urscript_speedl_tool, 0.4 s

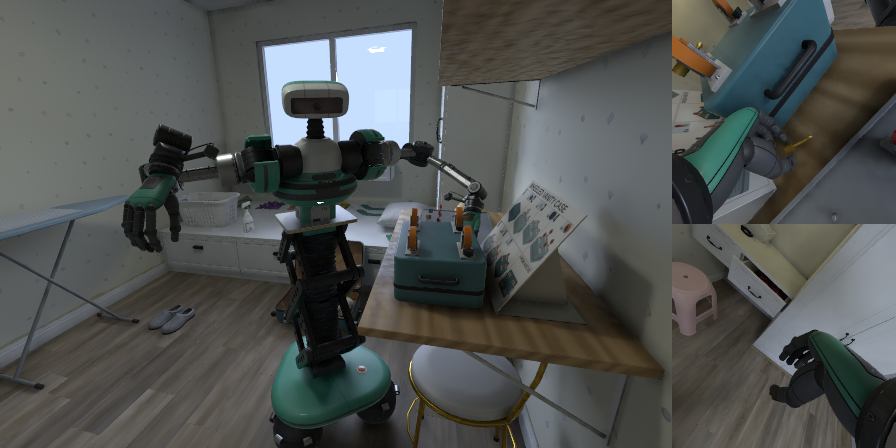R -362 219 622, 1 100 0, -19 0 -98, 42, tips 15 18 125, 21 75 125, 4 76 125, -12 76 122, -28 78 109. L 439 460 1092, 0 100 -1, 59 1 81, 13, tips 15 -27 125, 15 -67 125, 6 -43 74, -10 -40 66, -22 -39 60. Base. Camera 1336, -1 30 95, 100 4 0

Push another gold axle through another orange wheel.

speedl(in_tool([0.000, 0.000, 0.000, 0.00, 0.00, 0.00]), a=5) # right
rq_move(143) # right
set_thumb([0.000, 0.000, 0.000]) # right
set_index([0.000, 0.000, 0.000]) # right
set_middle([0.000, 0.000, 0.000]) # right
set_ring([0.000, 0.000, 0.000]) # right
set_little([0.000, 0.000, 0.000]) # right
speedl(in_tool([0.000, 0.000, 0.000, 0.00, 0.00, 0.00]), a=5) # left
rq_move(240) # left
set_thumb([0.000, -0.015, 0.000]) # left
set_index([0.001, 0.010, 0.003]) # left
set_middle([0.000, 0.000, 0.000]) # left
set_ring([0.000, 0.000, 0.000]) # left
set_little([0.000, 0.000, 0.000]) # left
set_base([0.000, 0.000, 0.000])
